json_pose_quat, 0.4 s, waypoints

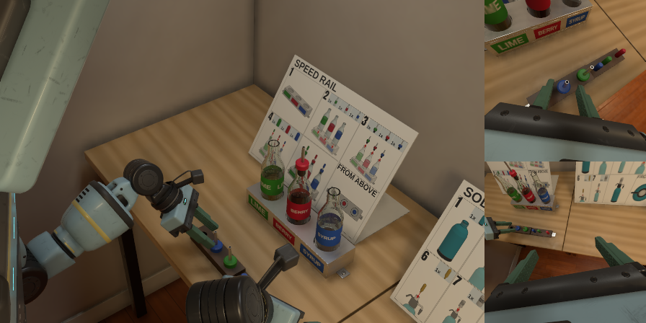R 443 -50 1071, 50 42 -76, 65 -76 0, 110. L 425 346 831, 60 -25 -76, -39 -92 -1, 43. Base. Camera 247 -536 1794, 21 74 -64, 96 -28 0
{"right": {"position": [0.443, -0.050, 1.071], "rotation": [0.118, -0.881, -0.324, -0.325], "gripper": 0.110}, "left": {"position": [0.425, 0.346, 0.831], "rotation": [0.065, 0.920, -0.186, 0.340], "gripper": 0.043}, "base": [0.000, 0.000, 0.000]}

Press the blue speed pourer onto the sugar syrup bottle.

{"left": {"position": [0.437, 0.341, 0.803]}}
